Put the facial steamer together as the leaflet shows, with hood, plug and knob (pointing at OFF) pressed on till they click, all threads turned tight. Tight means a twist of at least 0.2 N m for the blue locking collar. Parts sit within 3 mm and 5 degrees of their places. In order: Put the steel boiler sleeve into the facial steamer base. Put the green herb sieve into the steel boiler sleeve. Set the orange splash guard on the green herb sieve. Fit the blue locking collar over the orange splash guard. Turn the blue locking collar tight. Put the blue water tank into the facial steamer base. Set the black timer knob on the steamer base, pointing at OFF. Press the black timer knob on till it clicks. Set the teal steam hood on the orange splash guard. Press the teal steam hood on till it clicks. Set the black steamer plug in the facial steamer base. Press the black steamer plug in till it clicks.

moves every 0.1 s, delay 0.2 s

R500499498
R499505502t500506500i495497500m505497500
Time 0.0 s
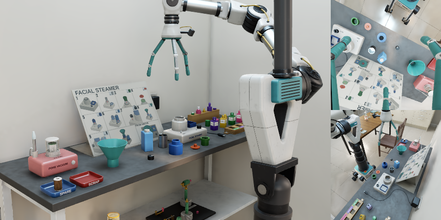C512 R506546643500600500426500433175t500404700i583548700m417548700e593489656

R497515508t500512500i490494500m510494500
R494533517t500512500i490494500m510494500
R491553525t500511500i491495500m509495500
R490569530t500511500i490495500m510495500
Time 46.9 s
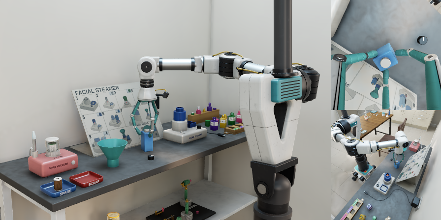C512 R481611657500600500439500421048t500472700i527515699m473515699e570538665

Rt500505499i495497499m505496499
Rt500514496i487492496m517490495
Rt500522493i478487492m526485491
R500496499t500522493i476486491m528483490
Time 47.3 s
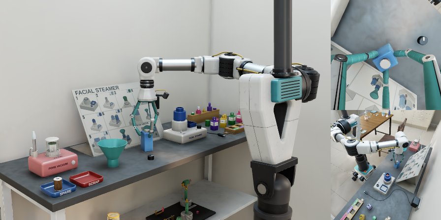C512 R481612657500600500439500421044t500474700i524514699m474516700e570538665

R500484498m526482490
R500467499m526481490
R501444500i476487492
R503426502500499500500
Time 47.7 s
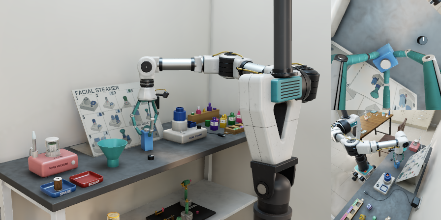C512 R481610657500600500439500421040t500476699i523513699m476516699e570538665

R508416508500498500500
R515416517500496500500
R527425531500493500500
R537437544500491500500
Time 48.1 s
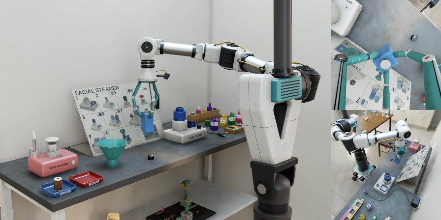C512 R483588659500600500440500420040t500476699i522513699m475516699e571528664

R547454556500489500500m526480490e538481513
R552468562500488500500e541488515
R555480565500487500500e543495516
R557489567500486499500e542499514
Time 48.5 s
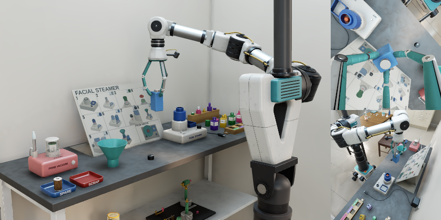C512 R494569674500600500448500415040t500476699i522513699m475516699e579519665

R557497568501486499500
R556504567501486500500
R554515564501487500500
R549528559501488500500
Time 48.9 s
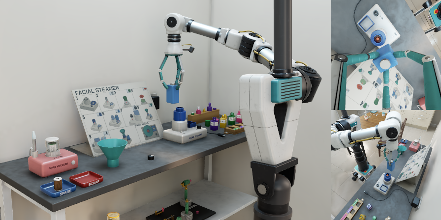C512 R512566696500600499462499408040t500476699i522513699m475515699e593517670

R539546546501491499500
R527558532501493499500
R515559516
R507550506
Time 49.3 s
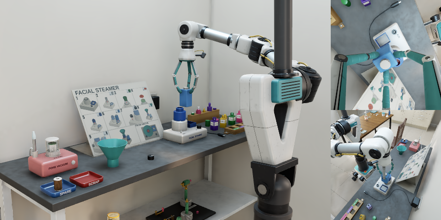C512 R527576714500600500473500404040t500476699i522513699m475515699e604522674

R503532501
R501516498
hold
hold
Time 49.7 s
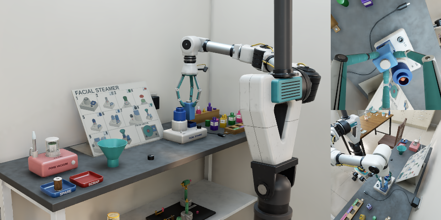C512 R530591717501600500476500403040t500476699i522513699m475515699e609530676

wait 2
Rt499519494i478487492m526480489
R501499498500500501500
R501500498
R502502498499500502500
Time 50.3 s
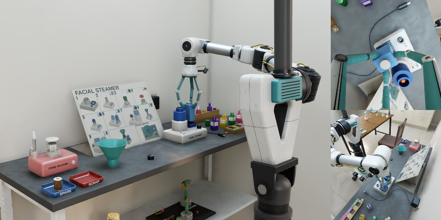C512 R530593717501600500476500403040t500476699i522513699m475515699e609531677

R502502498
R501503498
R501504497
R500505497
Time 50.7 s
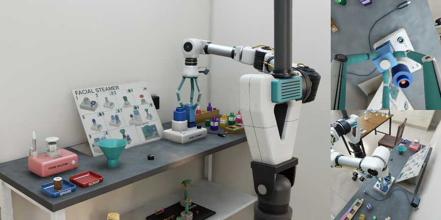C512 R531594717499600499476499403040t500475699i522513699m475515699e611532677

R500505498
R500505499
R500506499
R500506498t499520494i479487492
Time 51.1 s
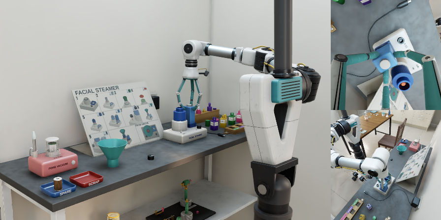C512 R531596717499600499476499403040t500475699i522513699m475515699e611533677

R500506498
R500505498
R500505498t499520494i480488493m527480489
hold
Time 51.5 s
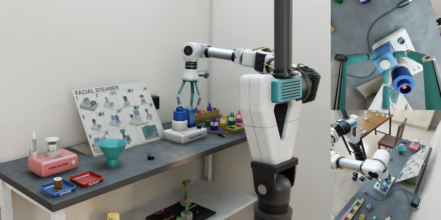C512 R531598717499600499476499403040t500475699i522513698m475515699e611534677

hold
hold
Rt499520494m526480489
Rt499520494
Rt499520494
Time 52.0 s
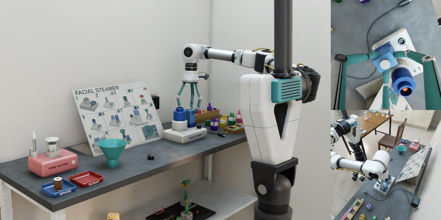C512 R531600717499600499476499403040t500475699i522513699m475515699e612535677

R500499499t499515496i485491495m520485492
R500499499500501500500t500505499i495497499m507495498
Rt500499500i501500500m499500500
Rt500499500i501500500m499500500
Rt500498500i501501500m499500500
Rt500498500i501501500m498500500
R500498498t500493500i505503500m495502500
R500493498t500489500i509505500m491504500
R501487498m494504500
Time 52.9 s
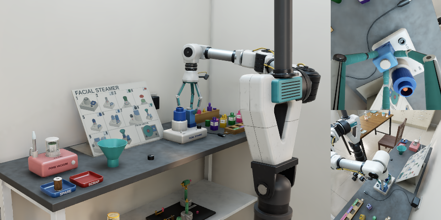C512 R531600717499600499475499403046t500472699i524515699m472517699e611535677

R501482498m498501500
R500479497
R495472489
R490466478500499500500
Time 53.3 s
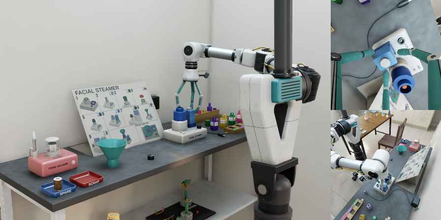C512 R531597717499600499475499403065t500462699i533519699m465520699e611534677

R481465460500497500500
R473468444500496500500t500499501i501500501
R467477432500495500500
R464484427501494500500e480489496
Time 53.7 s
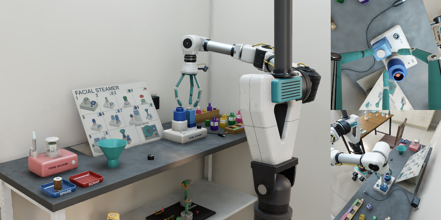C512 R528588712498600499476499403065t500462699i533519699m466520699e610530677

R464491424500494500500
R464497423500494499500
R463503423500494499500
R463508423500494500500
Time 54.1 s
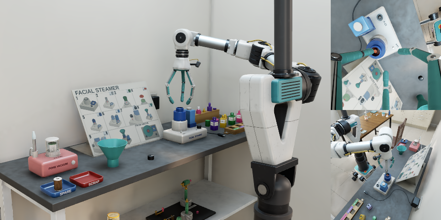C512 R517582690499600500482500402066t500461700i534520700m466520699e604526675

R464513424500495500500
R465518425499495500500
R465524427499495500500
R466531429500495500500
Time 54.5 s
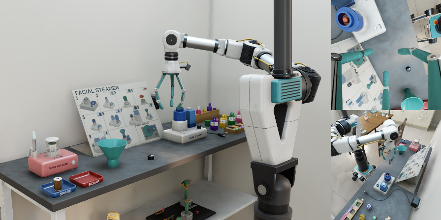C512 R505584666499600500488500401066t500461700i534520700m466520699e593525673

R468539434500495500500
R471547439500495500500
R476556449
R481561459500497501500
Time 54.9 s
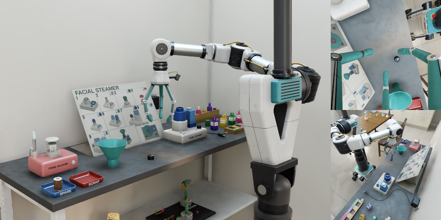C512 R494594644500600500493500400066t500461700i534520700m466520699e579529668

R488557472500498501500
R493547483e491522496
R497530492
hold
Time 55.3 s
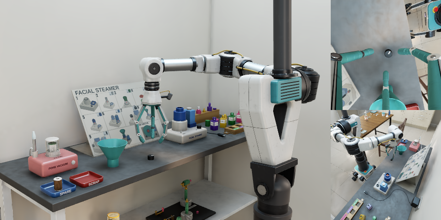C512 R487612630500600500497500400066t500461700i534520700m466520699e569537664

R500505498
hold
hold
hold
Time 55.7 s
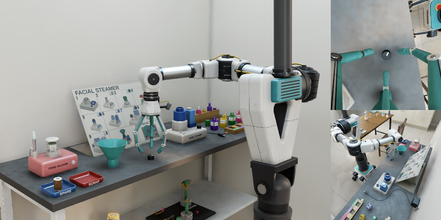C512 R486620628499600500498500400066t500461700i534520700m466520699e568540664

R500504499t500503500i497498500m502499501
R500509499500501499500t500506500i495497500m504498500
R500514499500502499500m504498500
R500516499t500506500i495497500m505497500
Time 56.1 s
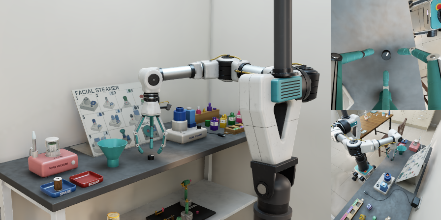C512 R486621628499600500498500400063t500462700i532519700m467519700e568541664

R500514499t500506500i495497500m504497500
R500511499t500506500i495497500m504497500
Rt500506500i495497500m505497500
Rt500506500i495497500m505498500
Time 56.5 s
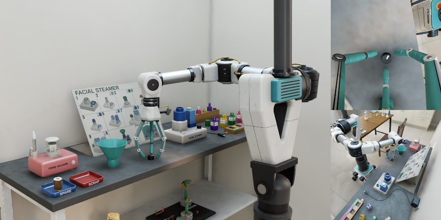C512 R486626628500600500496500400048t500470700i526515700m472516700e567543663

Rt500506500i495497500m505498500
Rt500506500i495497500m505498500
Rt500506500i495497500m504497500
Rt500506500i495497500m504497500
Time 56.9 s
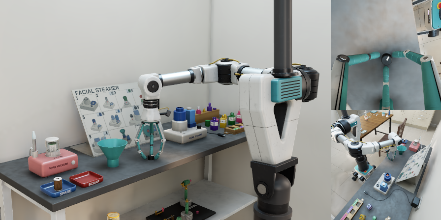C512 R486627628500600500496500400034t500478700i520511700m478513700e567544663

Rt500506500i495497500m504497500
Rt500506500i495497500m504498500
Rt500503499i496498499m503498499
R501498500500501500500t500507497i490494496m510494496
R505492507500503500500t500511495i485491493m516491494
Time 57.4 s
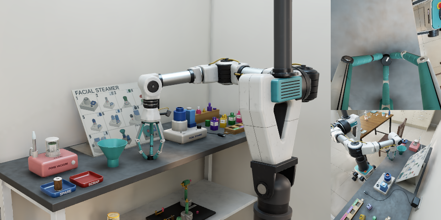C512 R486627628500600500496500400023t500485700i515509700m482510700e567544663

R511483517500507500500t500513495i484490493m517491494
R521476535500514500500t500512496i484491494
R530472552500521500500i484492494m517490494
R537472565500526500500
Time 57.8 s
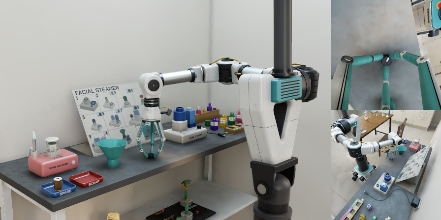C512 R488624631500600500491500400020t500487699i514508699m483510699e572542666

R541474571500529500500t500510497m516490494
R543477574500530499500
R543479574500530499500
R543481574500530499500
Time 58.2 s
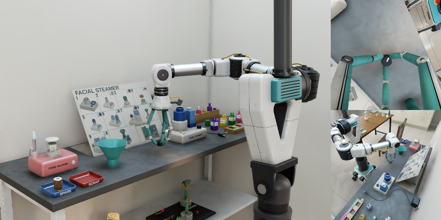C512 R498617649500600500468499405020t500487699i514508699m483510699e584539672

R542484571501529500500
R536489561501525500500
R528495547501519500500i484492494m517491494e528496504
R517498528e515498502
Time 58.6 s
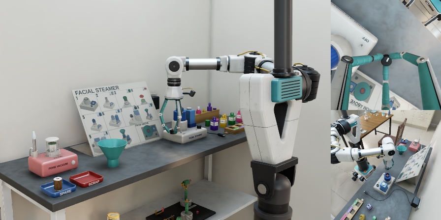C512 R512611673500600499439499421020t500487699i514508699m483509699e601537676

R508499513501506499500
hold
hold
hold
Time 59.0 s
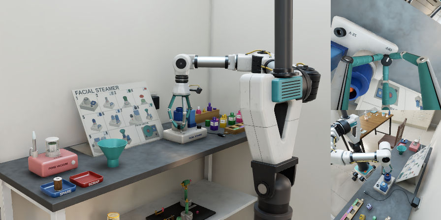C512 R519610685500600500426500432020t500487699i514508699m483510699e608536677

hold
R501500498500500501500
R502502498
R503503498499501502500
R503503498i483493494m518492494
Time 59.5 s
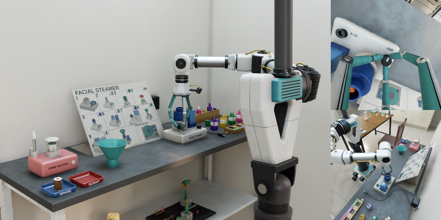C512 R519610686500600500426500433020t500487699i514508699m483510699e608536677

R502504498
R501505497500500501500
R500506498
R500506498
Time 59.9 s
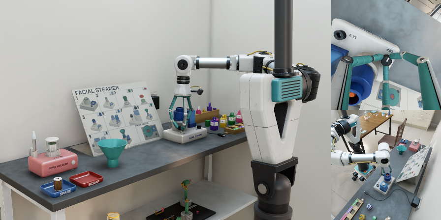C512 R520611685499600499425498434020t500487699i513508699m483510699e610537677

R500506499
R500505499
R500503499
hold
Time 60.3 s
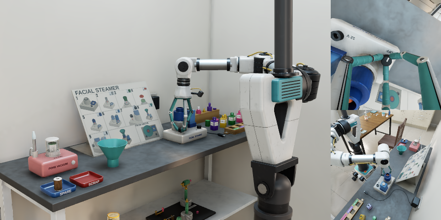C512 R520614685498600499425498433020t500487699i513508699m483510699e610538678

hold
hold
Rt500507498i487495496m513493496
R500499499500501500500t500502500i496498499m504498499
Rt500499500i501500500m499500500
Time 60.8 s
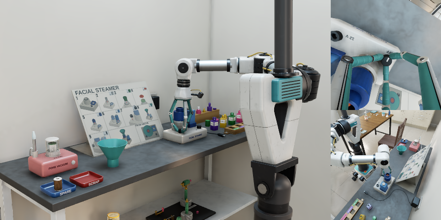C512 R520615685498600499425498433020t500487699i514508699m483510699e610539678

Rt500499500i501500500m499501500
Rt500498500i501501500m499501500
R500498498t500498500i501501500m498501500
R499493498t500493500i505503500m496502500
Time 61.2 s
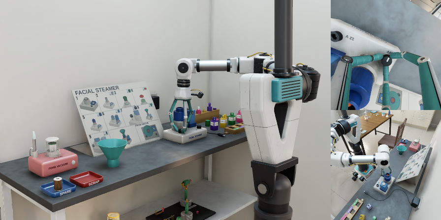C512 R520615685498600499425498434024t500485699i516509700m481511700e610539678

R498488498501500499500t500493500
R497486498501499499500m499500500
R497486497501499498500t500498500m502499499
hold
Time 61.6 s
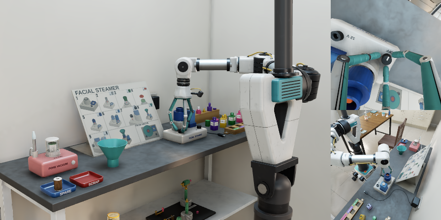C512 R520613685498600500425498434035t500478699i520512700m478513700e610538678

R499494498m501499500
hold
hold
hold
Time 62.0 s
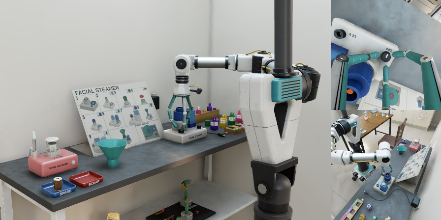C512 R519610685500600500425500433035t500477699i521512700m480512699e608537677

Rt500505500i495497499m505497500
R500500498
Rt500505500i495497500m505497500
Rt500505500i496497500m505497500
Rt500505500i496497500m505497500
R500499499t500505500i496497500m505497500
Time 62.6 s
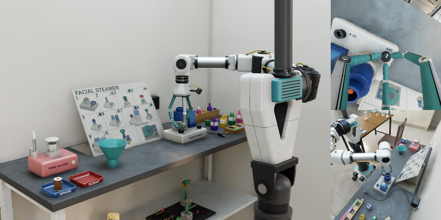C512 R519611685500600500425500433023t500482699i516509700m485509700e608537677

R500500499t500505500i496498500m505497500
R500502499t500505500i496498500m504498500
R500504499t500501499i498499499m502499499
R500506499t500505498i492496497m508496497
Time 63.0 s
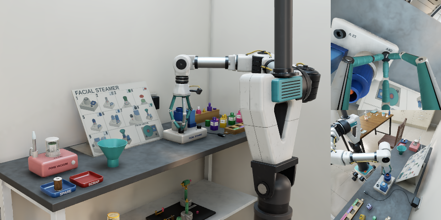C512 R519611685500600500425500433011t500488699i511506700m490505700e608537677

R500507499t500501500i499499500m502499500
R500508499t500505499i494497498m506496498
R500510499t500508497i490495496m510494496
R500513499t500510497i487493495m513493495
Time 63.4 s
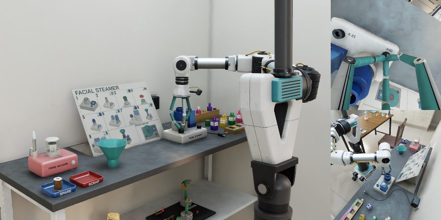C512 R519612685500600500425500433000t500493698i506503698m496503698e608537677

R500514499m512493495
R500516499i489494496
R500519499
R500520500
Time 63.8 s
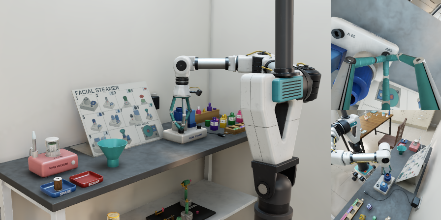C512 R519612685499600500425500433000t500495697i505502697m497502697e608538677

R500523500
R500525500
R500501500
hold
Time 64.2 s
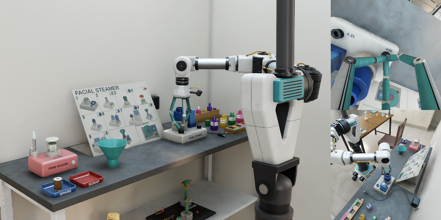C512 R519612685499600501425500434000t500495697i505502697m497502697e608538677

hold
R500501499
hold
hold
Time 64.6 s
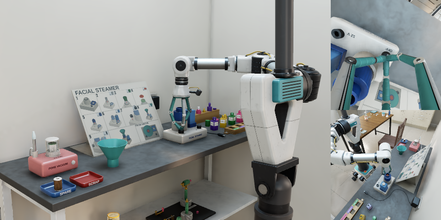C512 R519612685500600500425500433000t500495697i505503697m497503697e607538677

R501493499500501500500t500501499i495497498m505496498
R499485497t500472505i521512505m479511505
R488481485t500444505i551530504m448529504
R475481469t500436501i559535501m439535501
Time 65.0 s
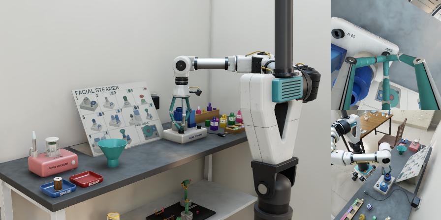C512 R519612685500600500425500434000t500495698i505503698m496503698e608538677

R459484452t500457497
R448486441
R443488434
R441489432m499501500
